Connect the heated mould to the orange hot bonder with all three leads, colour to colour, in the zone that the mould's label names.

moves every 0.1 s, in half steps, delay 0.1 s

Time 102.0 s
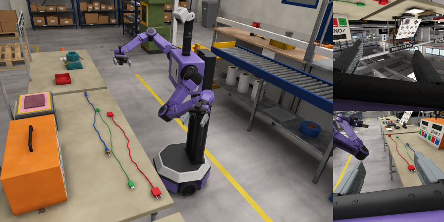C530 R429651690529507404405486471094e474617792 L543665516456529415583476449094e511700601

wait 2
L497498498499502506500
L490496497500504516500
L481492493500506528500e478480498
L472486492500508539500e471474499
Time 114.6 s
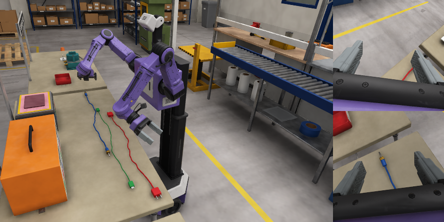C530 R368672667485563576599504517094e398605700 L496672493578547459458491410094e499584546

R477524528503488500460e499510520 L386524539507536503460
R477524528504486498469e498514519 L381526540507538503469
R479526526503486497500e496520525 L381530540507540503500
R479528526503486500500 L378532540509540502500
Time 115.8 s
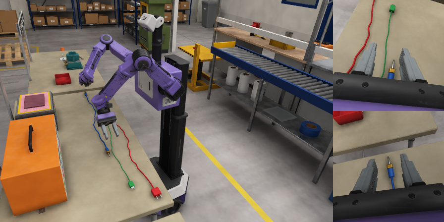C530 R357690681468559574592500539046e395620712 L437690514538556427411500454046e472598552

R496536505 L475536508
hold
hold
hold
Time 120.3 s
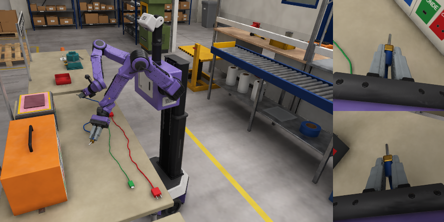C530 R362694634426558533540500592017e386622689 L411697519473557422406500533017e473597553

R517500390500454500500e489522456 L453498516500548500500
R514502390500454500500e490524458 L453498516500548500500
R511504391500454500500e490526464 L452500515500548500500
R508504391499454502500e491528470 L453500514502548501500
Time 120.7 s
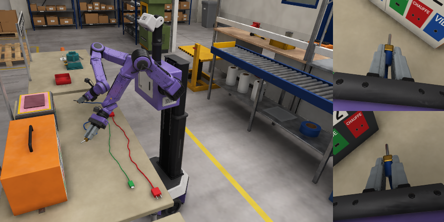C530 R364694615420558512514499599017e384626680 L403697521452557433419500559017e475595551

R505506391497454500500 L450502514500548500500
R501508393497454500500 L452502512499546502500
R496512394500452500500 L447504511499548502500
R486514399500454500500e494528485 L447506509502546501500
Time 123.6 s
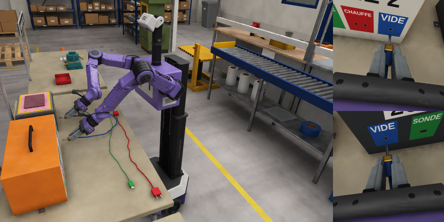C530 R356700578426558466458500591017e383635673 L381699523424556468461499592017e477604536

R481498492e500506497 L485498493
R479500491e498510499 L483500492
R482500491e498510499 L485500493
R485500493e500504497 L485498493
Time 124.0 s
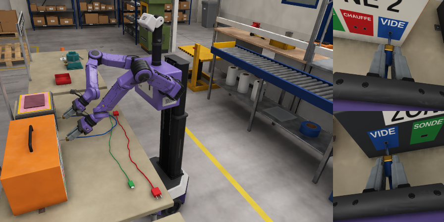C530 R353699577426558466458500591017e383636672 L378699522424557467460499592017e475605538

R485500493 L487498494
R482498493 L482498491
R479498491 L479498491
R476498491 L476500488
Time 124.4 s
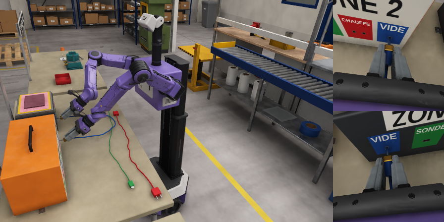C530 R351700576426559466458500591017e383636672 L375699521424557468460499592017e474606538

R473498489 L473500489499500502500
R469498488 L470500486
R467498486 L466500485
R464498484 L463500483
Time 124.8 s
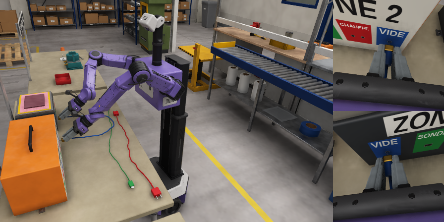C530 R348699575427560466458500591017e383636670 L374699520425557467460500592017e472608539

R460500483 L459500480
R461500484 L461500481
R464500487 L464500484
hold
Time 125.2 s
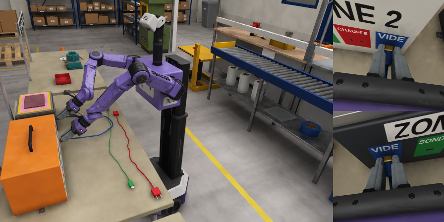C530 R346699574427560466458500591017e383636669 L371699519425557467460499592017e470609539

L470500486
hold
hold
R481500492e499506502 L479500491
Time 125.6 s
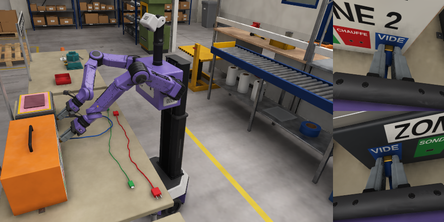C530 R346699574427560466458500591017e383636669 L371699519425557467460500592017e470609540

R490498497e498506506 L488500496
R497498500 L497500497
R505498504 L504500501
R505498504 L504498501
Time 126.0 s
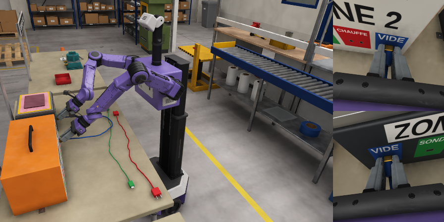C530 R346700574427559466458500591017e383636670 L371699519424557467460500592017e472608538

L504498501
R506498502499500502500
hold
hold
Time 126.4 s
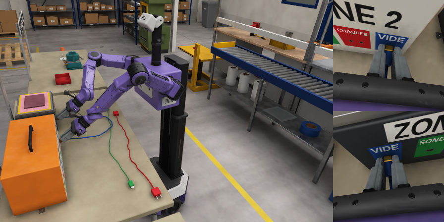C530 R346700574426558466458500591017e383636670 L371699519424556467460499592017e472608538

R503498500 B500500500
hold
hold
hold
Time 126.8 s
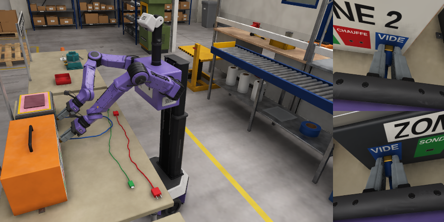C530 R346700574426558466458500591017e383636670 L371699519424556467460499592017e472608538

R502498501500500500517 L504498501500500500517
hold
hold
hold
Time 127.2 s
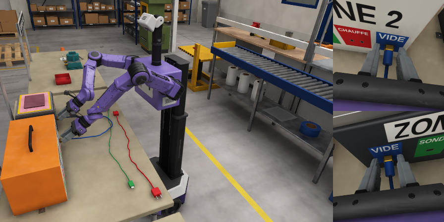C530 R346699574426558466458500591034e383636670 L372699519424556467460499592034e472608537

R502500501 L502500501
R515488507 L512488507
R533472516500502500500 L530472514
R553452530500506500500 L555454511500494500500
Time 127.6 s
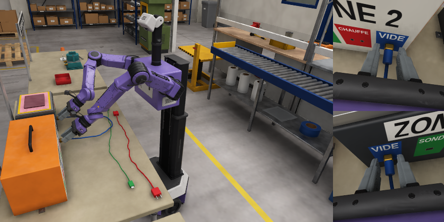C530 R348698575426558466458500591034e383635671 L373697520424556467460500592034e474606538

R567446541500514500500e505466517 L577446503500486500500
R569452548501524498500e506468505 L590454480500474500500
R565470553501536498500e507476485 L595470458500464500500
R558484552501542498500e510476472 L595486440500458500500e530460527
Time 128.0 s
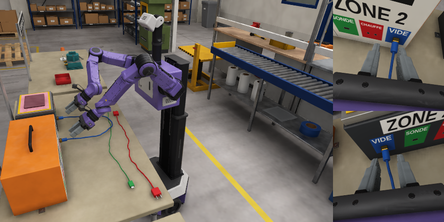C530 R360690583423558475469501595034e384630673 L388689518428556458450499586034e482596540

R554492551501544498516e513474462 L591494432500454500516
R551496551501546498500e515470459 L589496431500454500500
R551496554501546498500e520464457 L589496431498454499500
R551498554501546498500e524460455 L591496432498454499500
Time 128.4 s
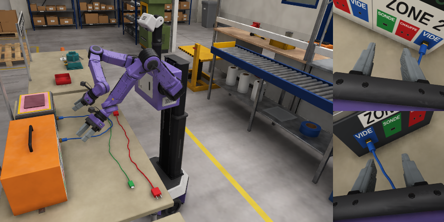C530 R369689592419559496495501600050e386625667 L403688507441556441429499570050e486591544

R551498551501546498500e526454454 L589498431498454499500
R551498551501546498500e532452454 L589500431500452500500
R551498551501546498500e536450455 L588500432500454500500
R551500551501546498500e540450457 L590502433500454500500
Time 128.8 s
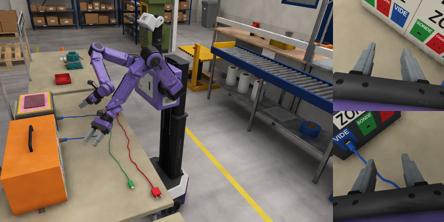C530 R378688600422560517521501598050e391617660 L419688495460556428412499548050e488589545

R551500551501546498500e541452461 L590500433498454499500
R552500550500546497500e542454464 L588500435498454499500
R552500550500546497500e541458469 L585502435498454499500
R554502548500546497500e538462472 L587502437500454500500
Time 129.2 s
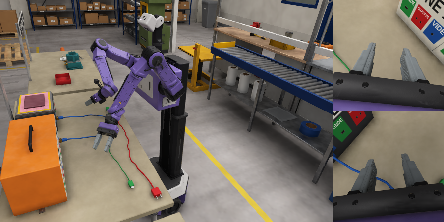C530 R387688609429561536546501589050e398609654 L434688483481556419403500523050e489589545

R554504548500546497500e536468475 L589504438500454500500
R555504547500546497500e535472479 L589504438500454500500
R555504547500546497500e531476484 L587506439498454499500
R556508548498546499500e527480486 L587508439498454499500
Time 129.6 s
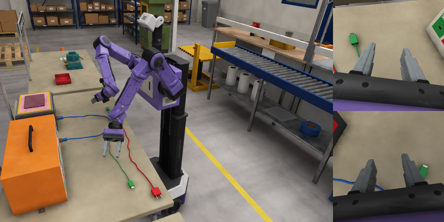C530 R396689618442562554568500573050e404603650 L449689472503556417400500496050e490590542

R556510548498546499500e522484489 L587510439498456499500
R555514547498544499500 L585512443498456499500
R552518544500542497500 L582518446500458500500
R544524535500536497500 L569524456500464500500
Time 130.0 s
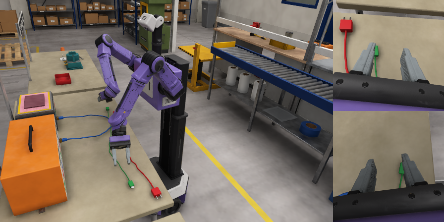C530 R405691626458562566585500553050e407601649 L464691462526555421405500469050e490594536

R534530528500528500500 L553530466500474500500
R520524516500516500500 L531524481498484499500
R508514509500508500500 L513514490
hold
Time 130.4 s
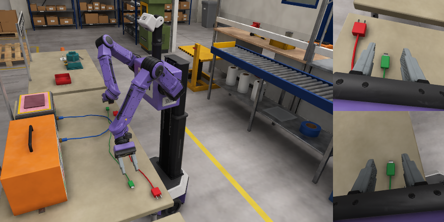C530 R410695629467562571591500542050e407602647 L471696457535555424409500458050e489598532

hold
hold
R497516503500510500496 L501514498502498501496
R492532507500518500500e480526496 L501530496502496501500
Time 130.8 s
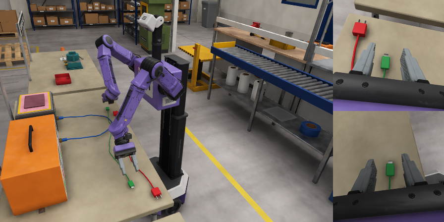C530 R410696630468563571591500541046e407602647 L471696457536555424410500457048e489598532

R488552508500522500500e472540490 L499550494
R488560508498520499500e470546489 L498558493500496500500
R491558505498514499500e477542487 L498558496
R496550505500508500500e483538486 L501550498
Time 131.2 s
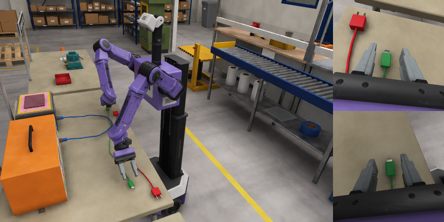C530 R408705631478563574596500529046e402609645 L471705456538555426411500455046e485605528

R499536502 L502538501
R502526501 L502526501
R500514500
hold
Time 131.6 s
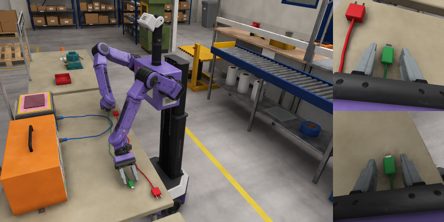C530 R408711631478562575596500528046e401614643 L471711456538555426411500455046e483609526

hold
R500500500498500499460 L500500500500500500460
R500500500498500499460 L500500500500500500460
R500500500500500500465 L500500500500500500460
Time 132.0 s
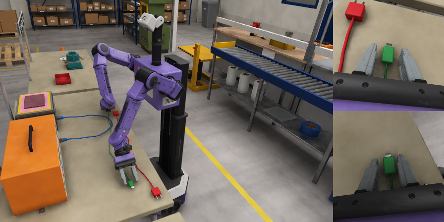C530 R407711631479563575596500528021e401614643 L471711456537555426411500455021e483609526

L500500500500500500479
hold
hold
R496476499500496500500 L495474503500504500500
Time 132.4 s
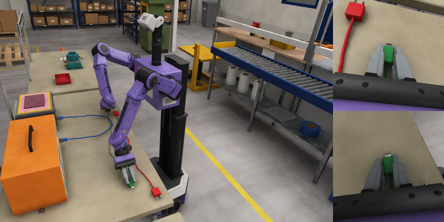C530 R407711631478563575596500528021e401614643 L471711456537555426411500455021e483609526

R488454496500490500500 L484450507500508500500
R472436487500478500500 L465430518500520500500
R458438482500466500500e507466526 L448432530500532500500
R446448475500458500500e499478527 L433444536500540500500
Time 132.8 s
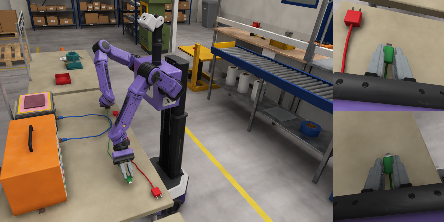C530 R404702629471563572592500538021e403608646 L466701459530555422407500464021e487601530

R441462471500456500500e491490527 L427460536500544500500
R440474469502454501500e488498524 L427474536500544500500e501470534
R440480469502454501500 L429480538500544500500
R441486471502454501500 L430484539500544500500
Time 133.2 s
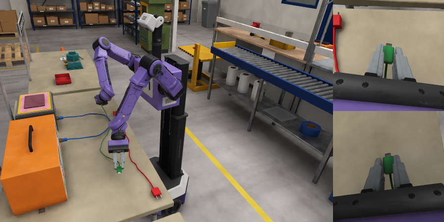C530 R393696624452563562579499562021e401607651 L454695465509555417401500490021e488595537

R443488472500454500500 L429488540500544500500
R444492470499454502500 L426492541500544500500
R444494468499452502500e466526542 L426496541500544500500
R444496468499454502500e462532547 L426496541500542500500
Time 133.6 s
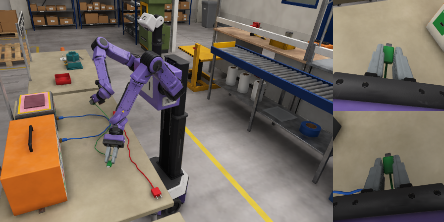C530 R383695619437563546559500581021e396609656 L441694472487555418401500516021e489593539

R444496468500454500500e460536553 L428498542499544502500
R445498469500454500500e462538554 L428498542499544502500
R447500467500452500500e464544558 L428498542499544502500
R445502466500452500500e465548562 L429500540500544500500
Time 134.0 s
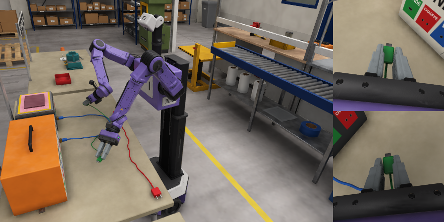C530 R374694613427563527534499594021e390616666 L429693480466555424409500541021e489592539

R445502466500454500500e470550563 L427500539500544500500
R444502465500454500500 L426502538500544500500
R444502465499454502500 L426502538500544500500
R444504465497454500500 L426506535502544501500
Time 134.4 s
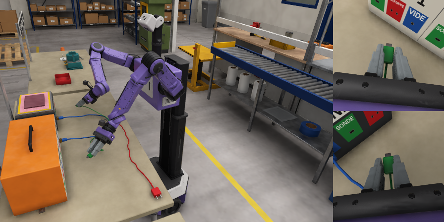C530 R364694607422563506507499600021e385624676 L416694486447555435423501563021e490594535

R442506464497454500500 L424506534502544501500
R440508462500452500500e492536558 L421508528502544501500e503532461
R439510461500452500500e495534555 L422512524500542500500
R442512464500456500500 L424516518500540500500
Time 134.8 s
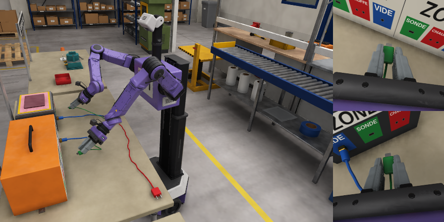C530 R354696600424563485480499598021e383630686 L402695492432555451441500581021e491599529

R445516466497462500500 L430518510500536500500
R454516471497470500500 L443516500500528500500
R465514477498478499500 L457514493500520500500
R480510487500486500500 L474508494499512502500
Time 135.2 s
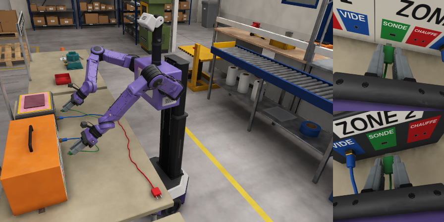C530 R345698595428562470461500592021e383633690 L391698493425555464457500590021e490607523

R491504495
hold
hold
hold
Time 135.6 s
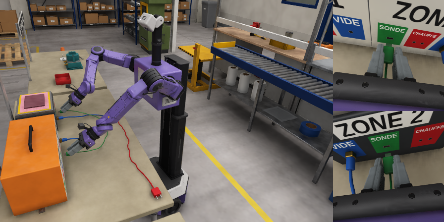C530 R344699595429562468458499591021e383633690 L390698492423554466460501592021e490609522

R494500495 L493502497
R485500490 L485502496
R480500489 L481502495
R480500489 L481502495
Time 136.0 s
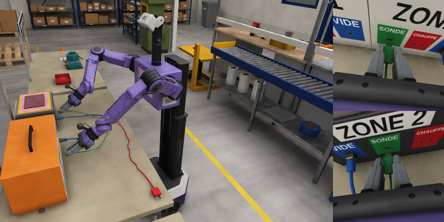C530 R342699593429562468458499591021e383633689 L388699492423555466460500591021e489610522

R483500492 L484500495
R485500493 L487498494
R487500494e498508496 L488498493
R485500493 L483500492
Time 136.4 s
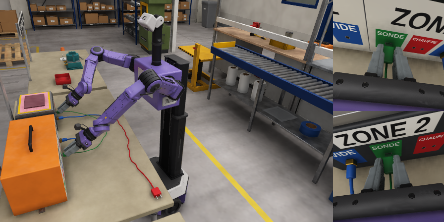C530 R340699592429562468458499591021e383633688 L386699491424555466460500592021e487611522

R479500491 L479500491
R473500489 L476500488
R470500486 L473500489
R470502486 L472500487500500503500
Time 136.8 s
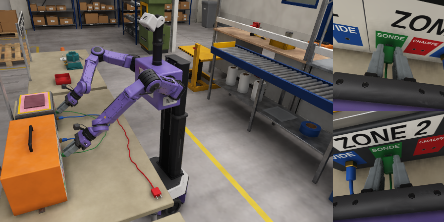C530 R339699592430564468459499591021e383633687 L385699491424556466460501591021e485611523

R469502485497500503500 L470500486
R473502486
L476500488
hold
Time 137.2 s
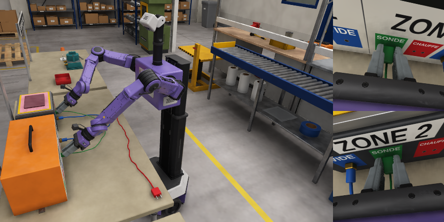C530 R338699592430564469458499591021e383633686 L384699490425556466459500591021e484612523

hold
R482502491 L484500495
R491502495 L491500498
R498502499 L499500502
R504500501 L505500504
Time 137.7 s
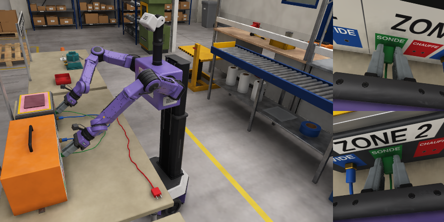C530 R338699592430563468459500591021e383633687 L384699490424556466459500591021e485611523

R506500502
hold
hold
hold
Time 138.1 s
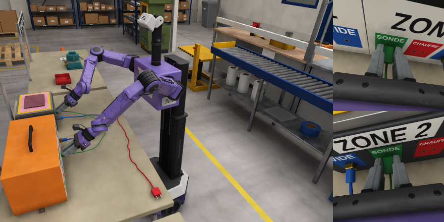C530 R338699592429562468459500591021e383633687 L384699490424555466459500591021e486611522

R502498501500500500500 B500500500
hold
hold
hold
